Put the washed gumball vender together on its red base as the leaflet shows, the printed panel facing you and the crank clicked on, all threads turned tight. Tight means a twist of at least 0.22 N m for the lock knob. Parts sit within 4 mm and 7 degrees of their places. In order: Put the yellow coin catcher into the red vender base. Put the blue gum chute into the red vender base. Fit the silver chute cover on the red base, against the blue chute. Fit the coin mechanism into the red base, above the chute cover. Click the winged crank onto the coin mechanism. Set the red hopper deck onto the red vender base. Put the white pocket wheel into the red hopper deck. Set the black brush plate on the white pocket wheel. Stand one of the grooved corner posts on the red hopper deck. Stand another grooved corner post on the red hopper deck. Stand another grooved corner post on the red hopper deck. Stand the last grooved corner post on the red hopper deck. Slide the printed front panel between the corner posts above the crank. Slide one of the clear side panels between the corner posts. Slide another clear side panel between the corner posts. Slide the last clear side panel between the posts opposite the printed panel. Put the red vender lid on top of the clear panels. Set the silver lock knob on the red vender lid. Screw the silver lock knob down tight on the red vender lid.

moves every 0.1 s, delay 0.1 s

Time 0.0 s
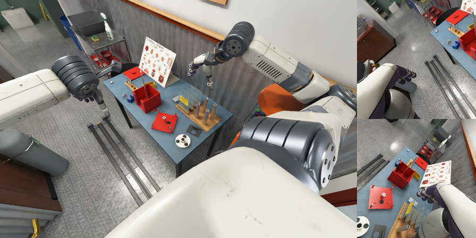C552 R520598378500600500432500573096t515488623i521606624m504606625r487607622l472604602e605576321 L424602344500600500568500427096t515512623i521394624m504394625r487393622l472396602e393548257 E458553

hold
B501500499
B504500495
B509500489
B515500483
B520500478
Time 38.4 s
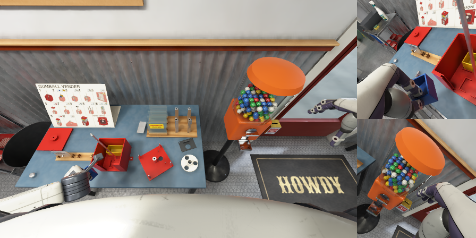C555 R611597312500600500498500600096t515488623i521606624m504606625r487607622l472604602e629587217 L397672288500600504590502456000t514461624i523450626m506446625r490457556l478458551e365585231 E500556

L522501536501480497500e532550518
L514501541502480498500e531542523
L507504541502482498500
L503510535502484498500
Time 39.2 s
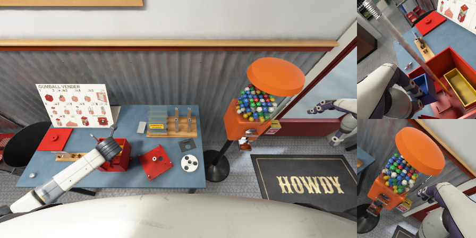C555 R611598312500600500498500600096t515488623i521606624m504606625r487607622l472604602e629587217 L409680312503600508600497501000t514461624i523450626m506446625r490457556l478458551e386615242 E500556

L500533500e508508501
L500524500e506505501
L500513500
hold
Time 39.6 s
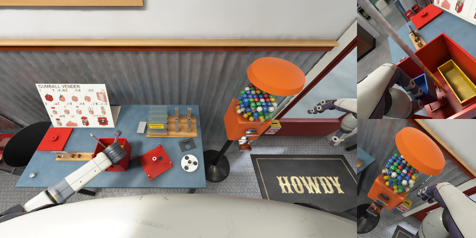C555 R611597312500600500498500600096t515488623i521606624m504606625r487607622l472604602e629587217 L409691312503600508600497500000t514461624i523450626m506446625r490457556l478458551e390618243 E500556

hold
L500500499
hold
hold
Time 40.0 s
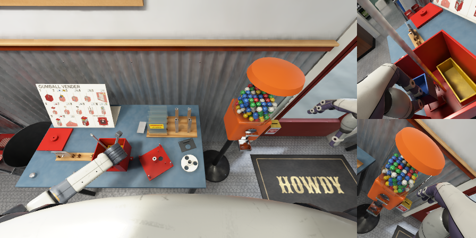C555 R611597312500600500498500600096t515488623i521606624m504606625r487607622l472604602e629587217 L409693312503600508600497500000t514461624i524450626m506446625r490457556l478458551e390618243 E500556

L500502500501497499500
L500505500502494498500
L500510499504490497500
L500512499505488497500
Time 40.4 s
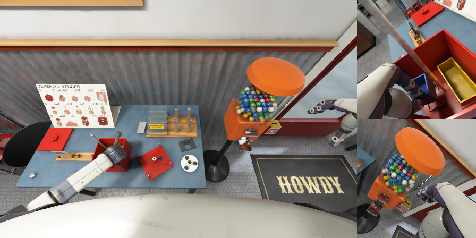C555 R611597312500600500498500600096t515488623i521606624m504606625r487607622l472604602e629587217 L409694312503600509600496503000t514461624i524450626m506446625r490457556l478458551e391619242 E500556

L500514499504489497500
L501513500503492498500
L501511500i499501499m500504499
L501508501
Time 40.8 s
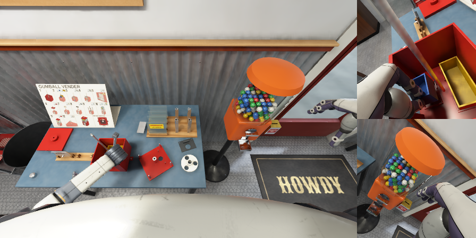C555 R611597312500600500498500600096t515488623i521606624m504606625r487607622l472604602e629587217 L409699312506599516598492517000t514461624i524449626m506446625r490457556l478458551e395621241 E500556

L501507501
L500506500
L499505499499500502500
L498502499498500503500
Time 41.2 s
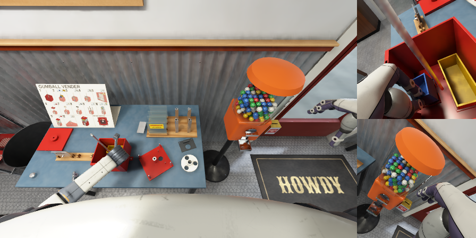C555 R611597312500600500498500600096t515488623i521606624m504606625r487607622l472604602e629587217 L409702312506599516598491518000t514461624i523449626m506446625r490457556l478458551e396623241 E500556

L498501499498500503500
L498501499499500502500
L500503500
L500505500
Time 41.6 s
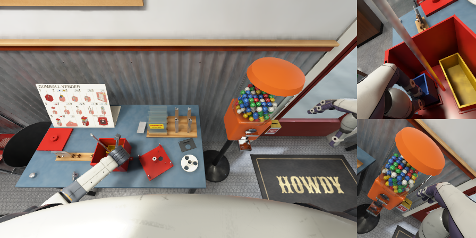C555 R611597312500600500498500600096t515488623i521606624m504606625r487607622l472604602e629587217 L409703312502599514598495518000t514461624i523449626m506446625r490457556l478458551e397623242 E500556

L500507501
L500507500500500499500
L500505500
hold
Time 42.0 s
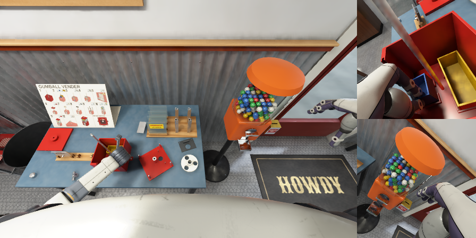C555 R611598312500600500498500600096t515488623i521606624m504606625r487607622l472604602e629587217 L409705312503599514598495518000t514461625i523449626m506446625r490457556l478458551e398624242 E500556

hold
hold
Lt501493498i501500500m500502499
Lt500499500i500499500m500499500
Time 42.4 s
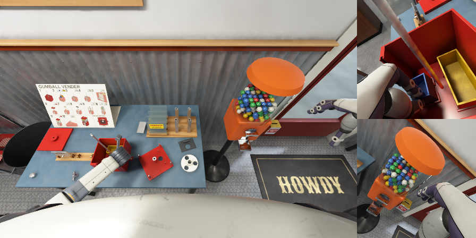C555 R611598312500600500498500600096t515488623i521606624m504606625r487607622l472604602e629587217 L409706312503599514598494518000t514462625i523450626m506446625r490457556l478458551e398624242 E500556

Lt500502500i500497501m500498500
Lt500503500i500493502m500495500
Lt501505499i500488501m500494500r500501502l500501501
Lt501505499i500489500r501504504l501503503
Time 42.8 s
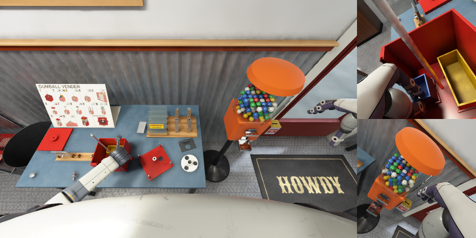C555 R611597312500600500498500600096t515488623i521606624m504606625r487607622l472604602e629587217 L409706312503599514598494518007t514466625i523446627m506443625r490457556l478458551e398624242 E500556

Lt501503499i501492500r500501505l500501504
Lt501499500i501499499r500501503l500501503
Lr500499505l500499504
Ll501501504
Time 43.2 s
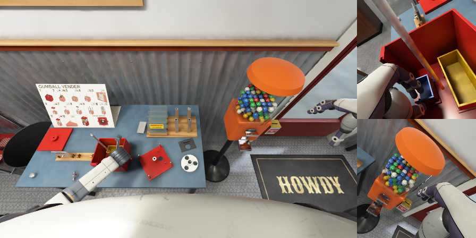C555 R611597312500600500498500600096t515488623i521606624m504606625r487607622l472604602e629587217 L409706312503599514598494518015t515469624i524438626m506440625r490459561l478460555e398624242 E500556

Ll501501504
Lt500499500r500500502
hold
L500499500r500501501
L500494500r500501501
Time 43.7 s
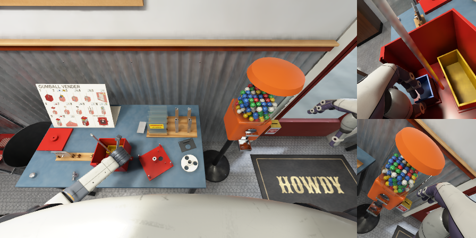C555 R611597312500600500498500600096t515488623i521606624m504606625r487607622l472604602e629587217 L409706312503599514598494518013t515467625i524440626m506440625r490459565l479461559e398624242 E500556

L500486500e492495499
L500476501501500498500e486492497
L500469501502500497500e483489495
L499465500
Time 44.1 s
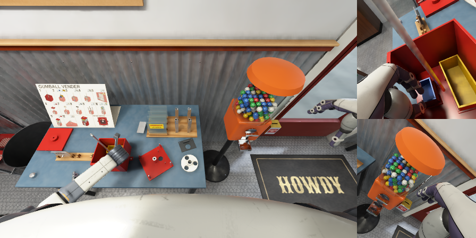C555 R611597312500600500498500600096t515488623i521606624m504606625r487607622l472604602e629587217 L409701312504599515598494518012t515467624i524440626m506440625r490460566l479461559e396622242 E500556

L500464500501500499500
L500464500
L500464500
L500464495e487489498
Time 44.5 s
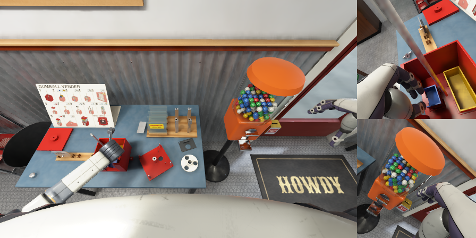C555 R611597312500600500498500600096t515488623i521606624m504606625r487607622l472604602e629587217 L409687312506598517598491518012t515467624i524440626m506440625r490460566l479461559e390618240 E500556

L500465488e485487494
L500465476e482484486
L500466467e481481479
L500471467
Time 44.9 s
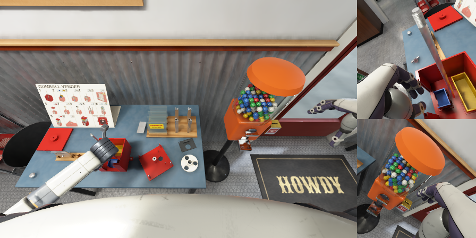C555 R611597312500600500498500600096t515488623i521606624m504606625r487607622l472604602e629587217 L409672306506598517598491518012t515467624i524440626m506440625r490460566l479461559e385614237 E500556

L500478473
L500488485
hold
hold
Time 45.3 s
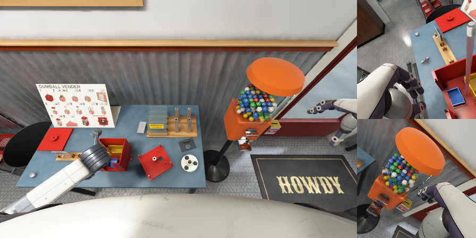C555 R611598312500600500498500600096t515488623i521606624m504606625r487607622l472604602e629587217 L409664297506598517598491518012t515467624i524440626m506440625r490460566l479461559e380608231 E500556

hold
hold
L500500499 B500502500
B500509500
